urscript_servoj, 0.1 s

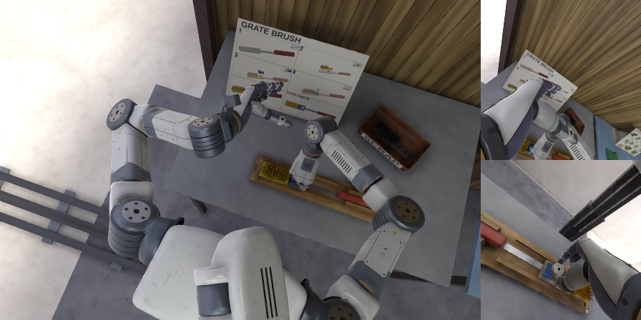R joints 64 19 -90 77 97 -99 -127, 434 -83 72, 0 0 -100, -99 -11 0, 12, tips 15 27 124, 15 64 125, 7 45 63, -10 43 56, -22 42 51. L joints 53 37 -38 144 34 -94 139, 477 62 451, 44 -83 -35, -80 -54 27, 96, tips 15 12 123, 21 -106 124, 4 -106 125, -13 -107 122, -28 -104 102. Torso joints 838. Base. Camera 104 0 1300, 23 10 -97, 44 -90 1
servoj([1.1240, 0.3304, -1.5652, 1.3392, 1.6992, -1.7354, -2.2192]) # right
rq_move(222) # right
set_thumb([0.015, 0.027, 0.124]) # right
set_index([0.015, 0.064, 0.125]) # right
set_middle([0.007, 0.045, 0.063]) # right
set_ring([-0.010, 0.043, 0.056]) # right
set_little([-0.022, 0.042, 0.051]) # right
servoj([0.9294, 0.6378, -0.6667, 2.5101, 0.5989, -1.6470, 2.4193]) # left
rq_move(0) # left
set_thumb([0.015, 0.012, 0.123]) # left
set_index([0.021, -0.106, 0.124]) # left
set_middle([0.004, -0.106, 0.125]) # left
set_ring([-0.013, -0.107, 0.122]) # left
set_little([-0.028, -0.104, 0.102]) # left
set_torso([0.838])
set_base([0.000, 0.000, 0.0000])

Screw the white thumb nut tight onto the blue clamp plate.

servoj([1.1190, 0.3316, -1.5666, 1.3431, 1.6957, -1.7306, -2.2169]) # right
rq_move(255) # right
set_thumb([0.016, 0.041, 0.120]) # right
set_index([0.017, 0.051, 0.121]) # right
set_middle([0.007, 0.045, 0.062]) # right
set_little([-0.022, 0.042, 0.050]) # right
servoj([0.9297, 0.6375, -0.6667, 2.5108, 0.5989, -1.6478, 2.4196]) # left
set_base([0.000, 0.000, -0.0001])
